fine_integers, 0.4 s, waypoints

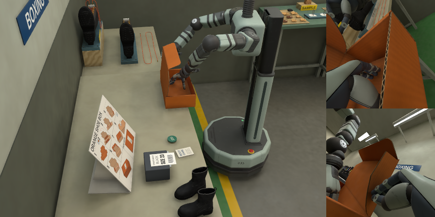R 546 47 912, 3 87 -49, 20 47 86, 0, tips 12 35 103, 18 41 105, 3 41 105, -11 42 102. L 466 146 793, 3 -1 -100, -75 66 -3, 81, tips 13 11 103, 17 -89 104, 3 -89 105, -10 -90 102. Base. Camera 482 1930 1890, 4 -81 -58, -100 -4 -1
54613,4698,91221,-2880,-26249,-15476,0,1165,3474,10320,1800,4117,10522,349,4074,10453,-1070,4223,10241,46634,14553,79286,-12875,28432,-384,8060,1257,1055,10322,1742,-8933,10410,338,-8884,10513,-1041,-8971,10212,0,0,0

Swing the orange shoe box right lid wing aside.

53496,7657,91221,-5823,-27415,-16331,0,1277,3721,10309,1776,3986,10474,376,4049,10468,-1069,4297,10239,46478,14840,78285,-12929,28608,108,8028,1388,895,10360,1708,-8894,10431,278,-9547,10508,-1036,-8986,10208,-9,38,0
